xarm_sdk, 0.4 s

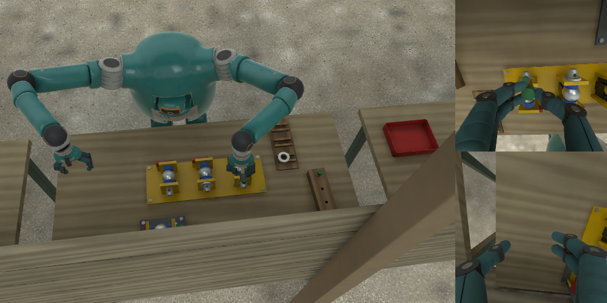R 424 -373 205, -1 -1 -100, -19 98 0, 66, tips 0 -42 146, 12 41 147, -12 41 147. L 506 234 203, 0 3 -100, -11 -99 -3, 10, tips 0 12 144, 12 -14 146, -12 -15 146. Base. Camera 1164 75 1558, -48 8 -87, 12 99 2
right.set_servo_cartesian([423.6, -373.2, 204.9, -179.7, -0.3, -169.2])
right.set_gripper_position(445)
right.move_thumb(0.0, -42.3, 145.5)
right.move_index(11.5, 40.8, 146.8)
right.move_middle(-11.5, 40.8, 146.8)
left.set_servo_cartesian([506.2, 234.1, 202.6, -178.3, 0.4, -6.5])
left.set_gripper_position(65)
left.move_thumb(0.0, 12.0, 144.4)
left.move_index(11.5, -14.1, 145.9)
left.move_middle(-11.5, -15.3, 146.0)
base.move(0.0, 0.0, 0.0)

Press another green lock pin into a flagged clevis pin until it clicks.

right.set_servo_cartesian([423.7, -373.4, 204.7, -179.8, -0.3, -169.2])
right.set_gripper_position(443)
right.move_thumb(0.0, -42.0, 145.5)
right.move_index(11.5, 41.4, 146.8)
right.move_middle(-11.5, 41.4, 146.8)
left.set_servo_cartesian([495.9, 124.6, 188.1, -178.7, 0.2, -17.9])
left.set_gripper_position(0)
left.move_thumb(0.0, -17.7, 126.7)
left.move_index(11.5, 10.7, 134.0)
left.move_middle(-11.5, 9.6, 134.1)
